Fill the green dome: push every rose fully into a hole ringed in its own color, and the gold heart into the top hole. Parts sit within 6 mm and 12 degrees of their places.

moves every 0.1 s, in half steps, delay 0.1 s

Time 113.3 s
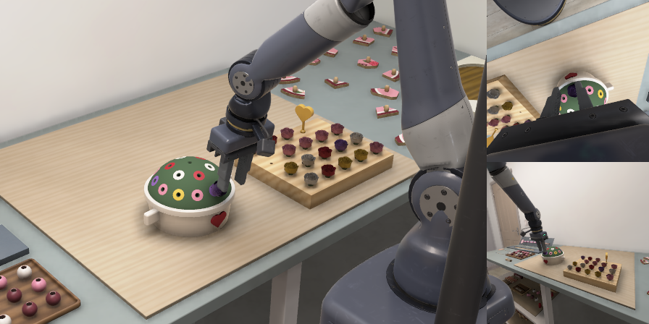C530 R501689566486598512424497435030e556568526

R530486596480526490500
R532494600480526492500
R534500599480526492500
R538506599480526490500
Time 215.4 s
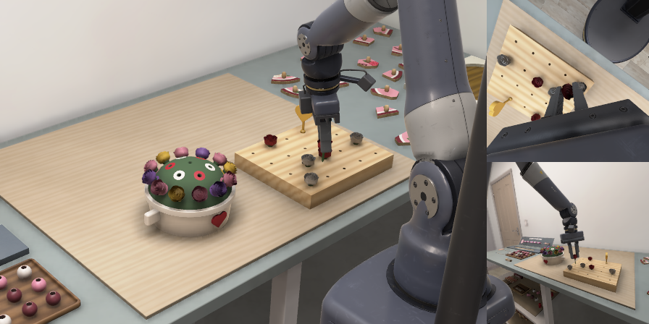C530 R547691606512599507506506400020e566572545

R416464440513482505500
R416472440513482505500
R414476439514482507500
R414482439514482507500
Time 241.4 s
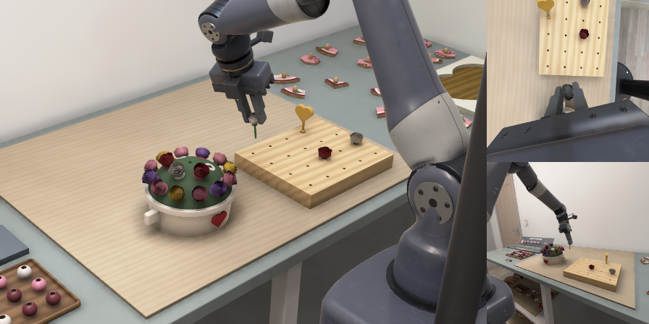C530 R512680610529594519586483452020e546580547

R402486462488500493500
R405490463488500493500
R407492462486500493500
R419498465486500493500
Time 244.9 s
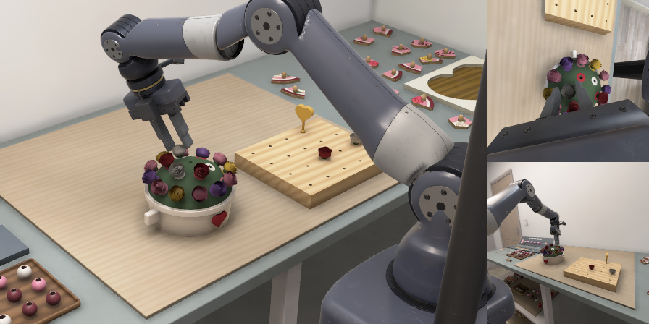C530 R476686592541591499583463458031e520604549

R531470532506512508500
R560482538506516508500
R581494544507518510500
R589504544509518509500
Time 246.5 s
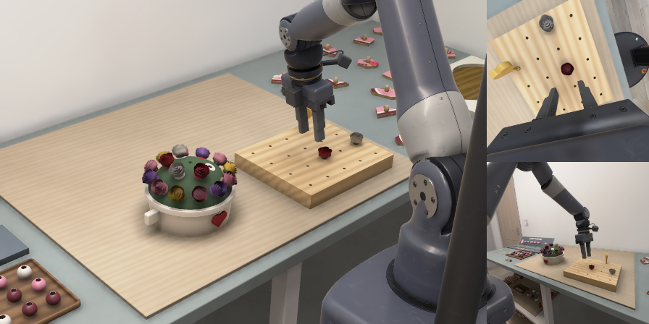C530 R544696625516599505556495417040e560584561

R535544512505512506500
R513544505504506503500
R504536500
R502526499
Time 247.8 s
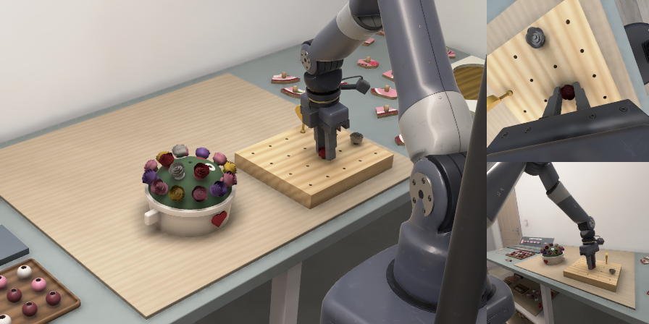C530 R551708628512599508550500414022e563588567

hold
R499492498
R499480498500500500493
R502464499
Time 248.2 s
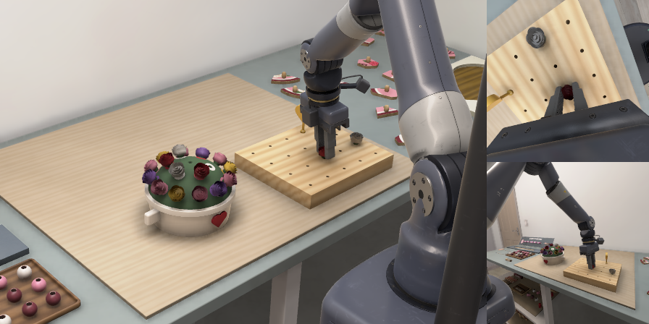C530 R550707628512599508550500414020e563588567

R502446499498502501500
R489438492495504503500
R469442481491506504500
R447448472486508504504
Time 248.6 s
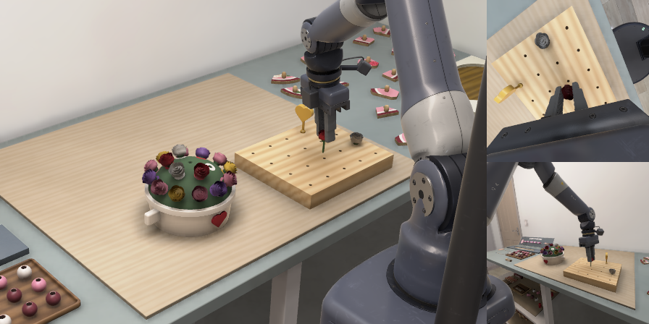C530 R549696627511599505548499413020e565584563

R429454463485508505500
R417460455486508507500
R413466453486508507500
R414470450486508507500
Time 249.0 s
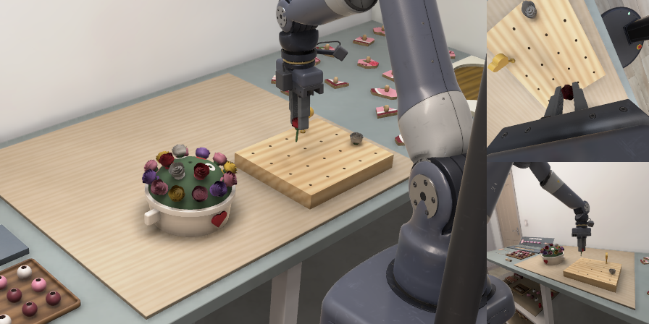C530 R532686619507600494543492410020e561581558

R412472449483510506500
R410474450484510508500
R412478449484508508500
R413480448486508507500
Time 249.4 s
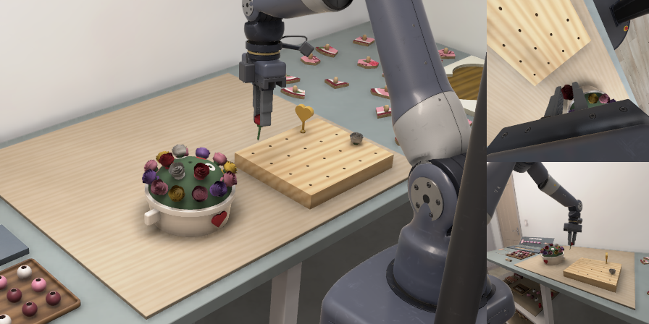C530 R513680608501598482538483409020e554582556

R415484452485508505500
R423488455486508507500
R435494460484510508500
R456498472487508506500
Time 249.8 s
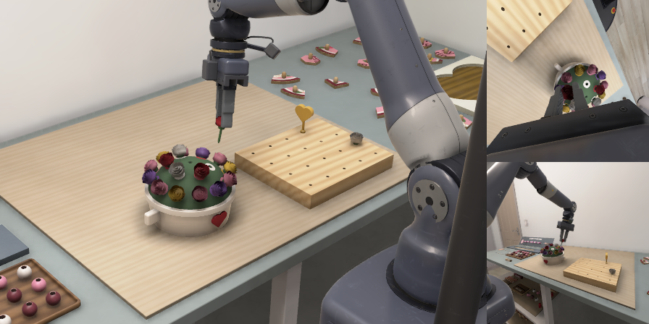C530 R494678598495596472533475409020e547585555

R476504483491506504500
R490508489493504503500
hold
hold
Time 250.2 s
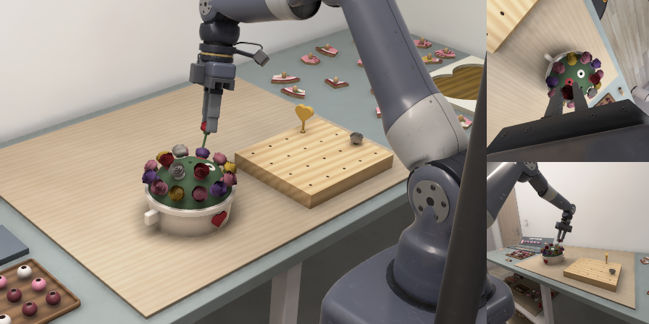C530 R489679595491593465530469410020e544588556

hold
R499508494502500499500
R499520489
R498524487
R498520490
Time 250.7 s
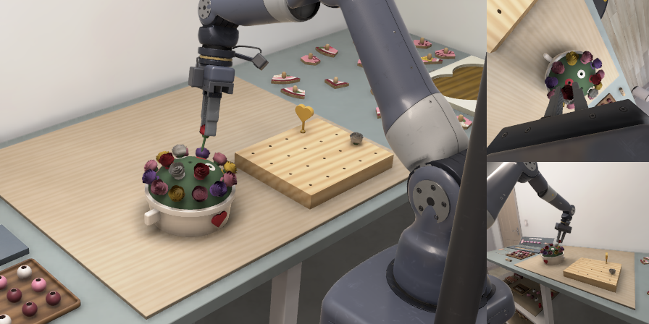C530 R489681594492594466530470410020e543588556

R496518491
R497520488
R496526486
R496530486
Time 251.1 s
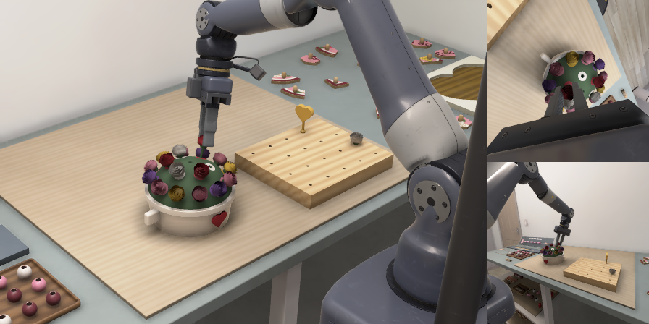C530 R488685592492594466530470410020e542589556

R495524489
R497516493
hold
R499514494
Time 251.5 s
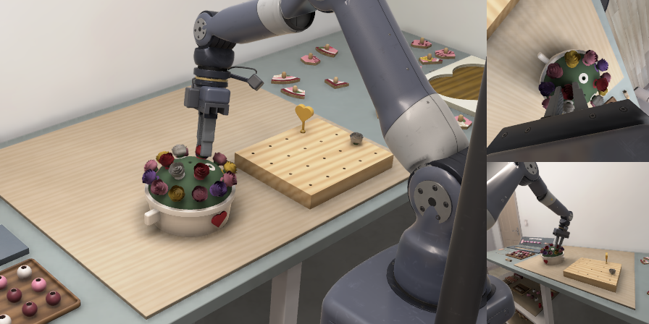C530 R487689590492594466530470410020e540590556

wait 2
R501506497500500500511
R502500499
R503498501
R504492503
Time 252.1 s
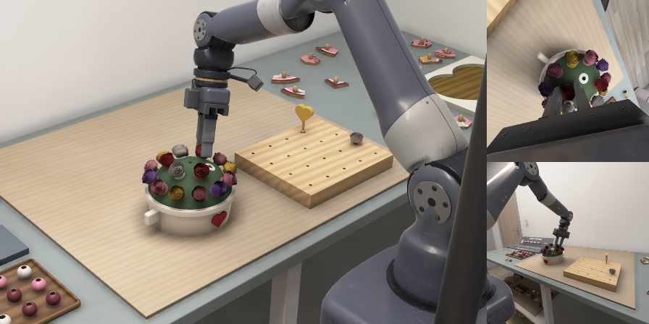C530 R487690590492594466530469410030e540590556

R505482506
R510472511
R518462520504502498500
R532458529506504495509
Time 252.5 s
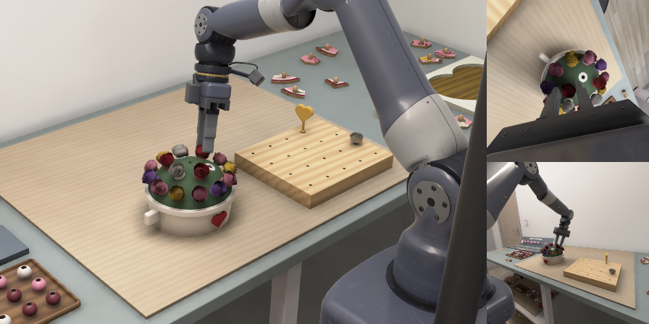C530 R488687592492594466530470410031e542589556

R554470543509506491500
R578486556510506489500
R591498561512506488500
R595506561512508488500
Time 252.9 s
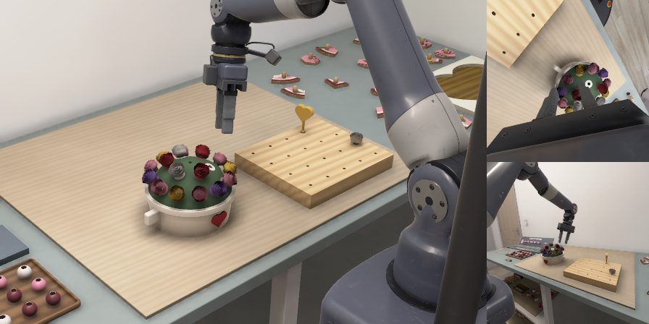C530 R499680601496596472525474407040e547586557

R595510561512508488500
R595514559512506488500
R595518559512506488500
R597520560514508487500
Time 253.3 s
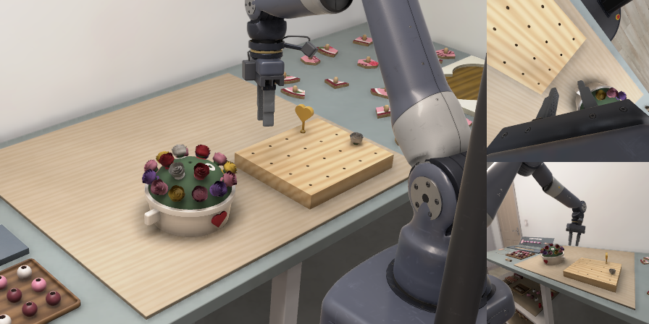C530 R519683614503598480518480404040e555585560

R597520560514508487500
R595522559511506486500
R594526557511506486500
R594528557512508488500
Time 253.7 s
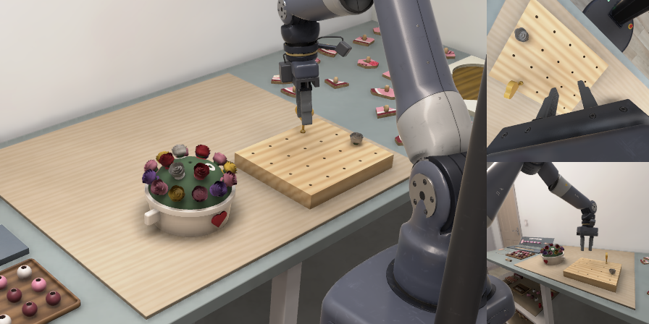C530 R540687627512599488511487401040e561587565

R591530556513508490500
R588534555514506487500
R578538547514506487500
R563540539512508488500
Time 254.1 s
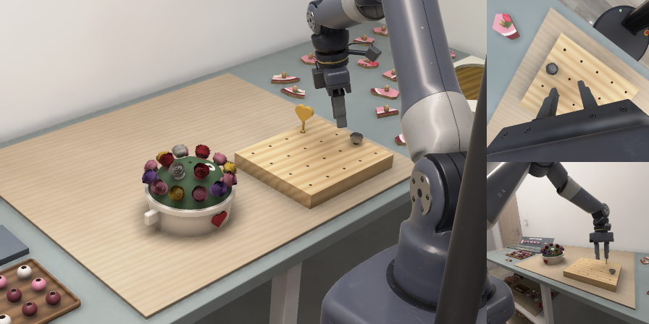C530 R560694639521598495504494400040e567592572

R540544523509506491500
R518546509506502495500
R504538500
R500526500
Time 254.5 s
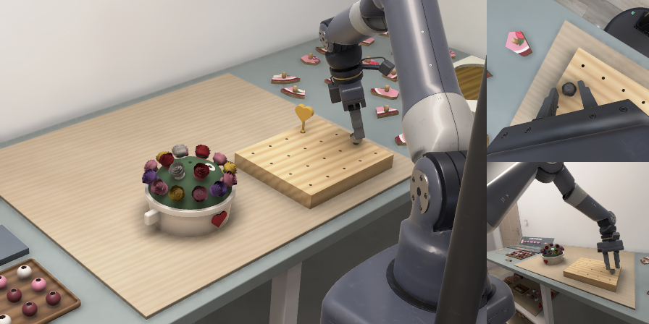C530 R570704645527596501500501400040e569597577

R499512498
hold
R501498497
hold
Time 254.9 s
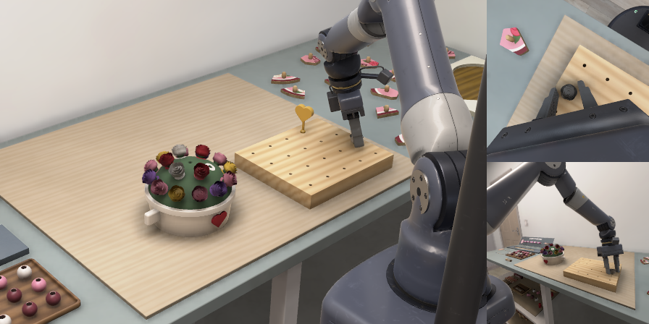C530 R570708645527596501500501400040e569599578

R502498499500500500473
hold
hold
hold
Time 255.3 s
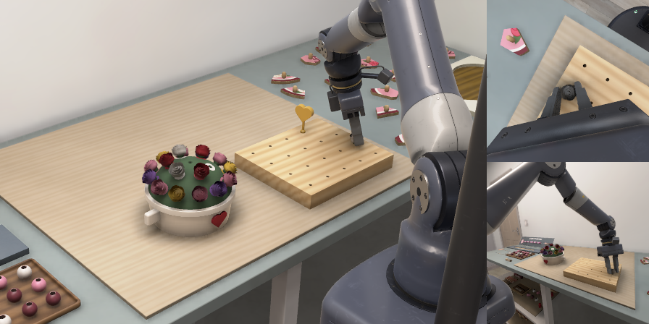C530 R570708645527596501500501400026e569599578

hold
hold
R501498497
R501486497500500500492
R499470498
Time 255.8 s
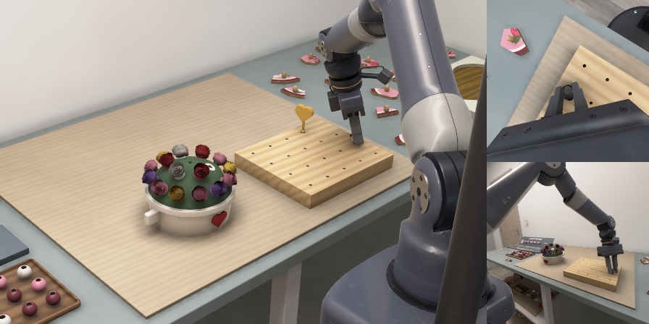C530 R570707645527596501500501400020e569599578

R499452498
R497442495501500502500
R482444480501500506500
R461450461498500510500
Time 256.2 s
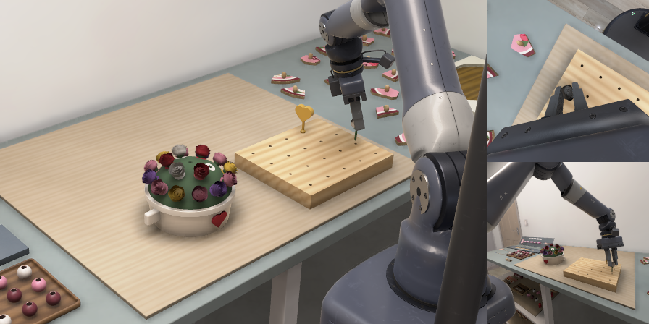C530 R569697644526596501500501400020e569594575

R442456443499500512500
R431462433500500513500
R426468429500500513500
R424472428500500513500
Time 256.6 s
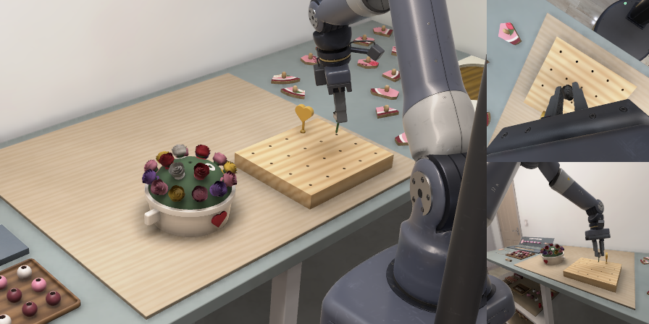C530 R556688632518598502500502400020e567585565

R424476428498500514500
R424478428498500514500
R424480428500500513500
R424480428499500512500
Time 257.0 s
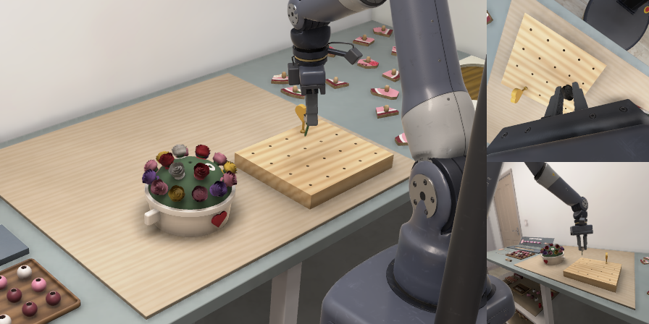C530 R539683617508600501500501400020e564577554

R421482427500500513500
R422484429498500514500
R424484428498498514500
R422486429500498513500
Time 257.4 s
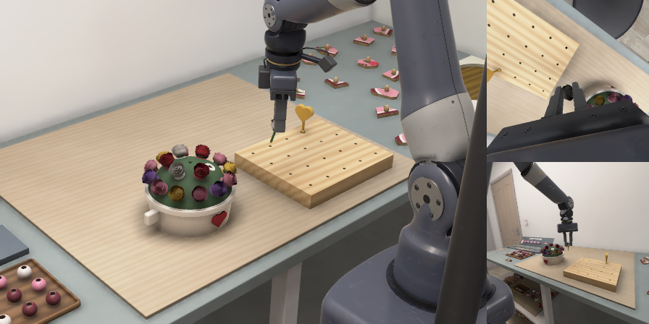C530 R521679602498600501500501400020e561573544

R422488429500500513500
R426490433497500512500
R438494443498500514500
R451500457500500513500
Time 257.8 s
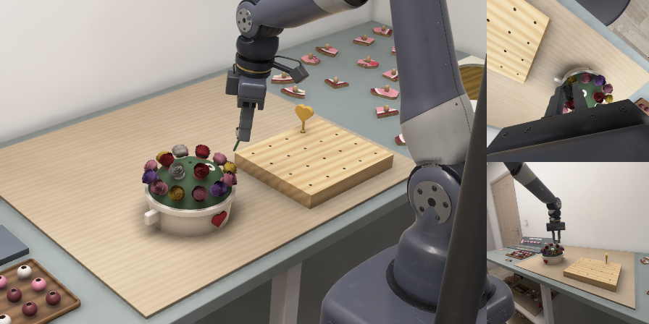C530 R504677587489599501501501400020e558571536

R468504471501500511500
R482506484499500507500
R493504494
hold
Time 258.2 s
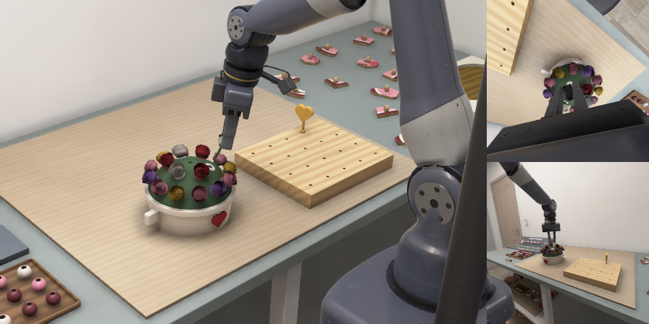C530 R498678582483598501501501400020e557570533

hold
R503500501
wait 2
R497510499502500499500
R491522500501500497500
R491524500
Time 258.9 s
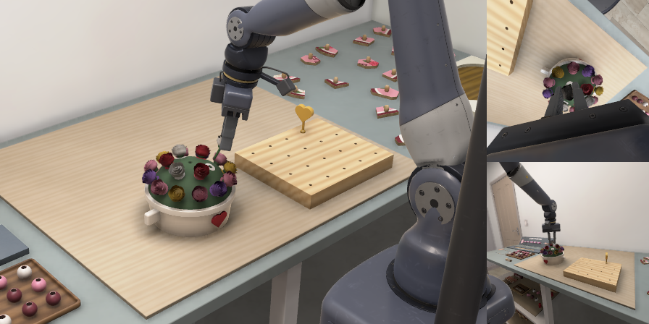C530 R497679582482598501501501400020e556570534

R492520502
R491518500
R491520500
R489526501
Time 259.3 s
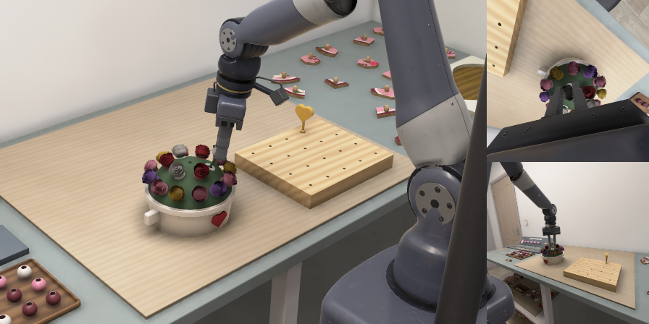C530 R495684582484599501501501400020e553573536

R487530500
R488526499
R491518500
R496514500
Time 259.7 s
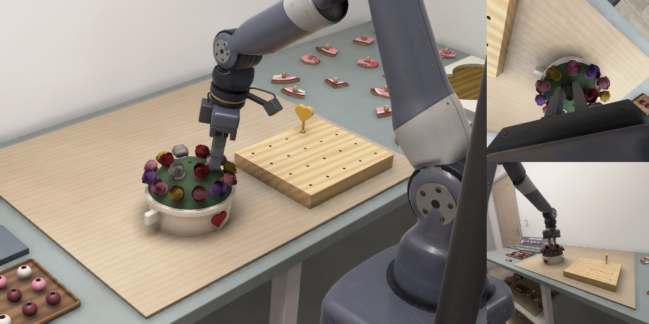C530 R492689582484599501501501400020e549575538

hold
hold
R500508500500500500511
R500502500
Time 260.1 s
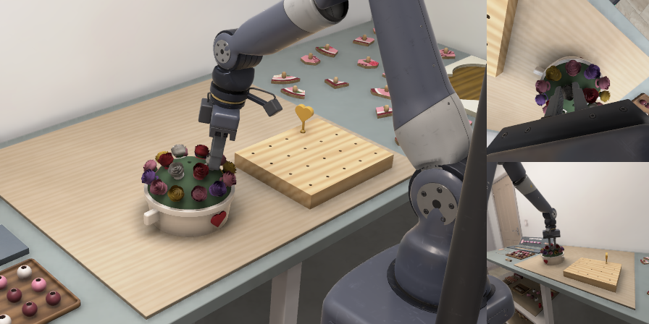C530 R492689582483599501501501400020e549575539

R503494501
R504490500
R509484500
R516472501
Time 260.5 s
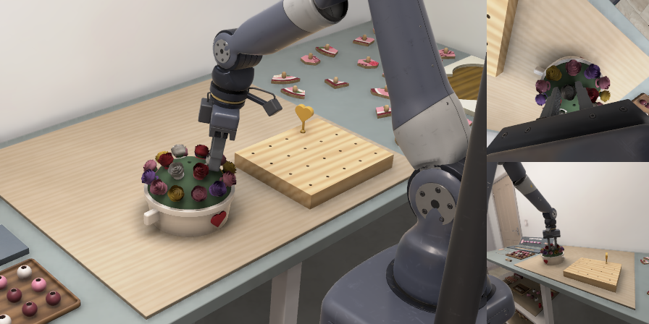C530 R492689582483599501501501400031e550575538

R525462506499504498500
R533458518500508496509
R544466546499514494500
R554474572498518492500
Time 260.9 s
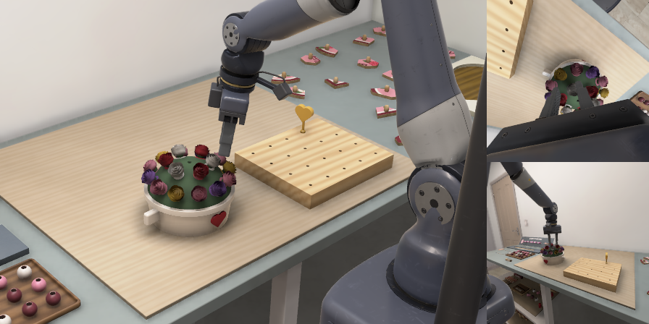C530 R498681585485599501497501400037e554572536

R558488585497518493500
R556496591498518492500
R556500595498518492500
R557504597498518492500
